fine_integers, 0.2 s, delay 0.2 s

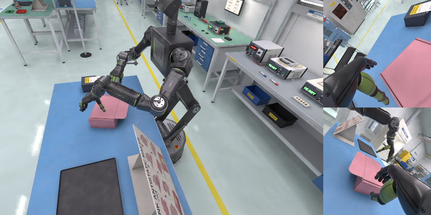R 380 -45 133, 23 27 -93, 58 73 36, 40, tips 15 19 124, 21 75 125, 4 74 125, -12 75 122, -27 77 109. L 567 161 153, -4 5 -100, -81 58 7, 96, tips 15 13 123, 21 -105 124, 4 -106 125, -13 -106 122, -28 -103 103. Base. Camera 556 962 855, -35 -65 -67, -91 41 8
38004,-4516,13349,9752,28040,5140,4013,1503,1935,12404,2121,7453,12512,413,7442,12528,-1215,7467,12171,-2714,7741,10882,56662,16089,15292,14294,-27788,-1055,9600,1484,1252,12286,2105,-10538,12433,382,-10636,12535,-1272,-10631,12198,-2779,-10319,10289,0,0,0

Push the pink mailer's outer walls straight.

39344,-8069,10660,6085,29693,5223,4022,1489,1933,12399,2121,7457,12510,414,7437,12532,-1216,7497,12169,-2715,7737,10885,55834,21443,13073,17519,-26089,-127,9600,1530,1226,12327,2159,-10527,12432,399,-10567,12521,-1276,-10646,12195,-2813,-10432,10186,-1,-3,-2
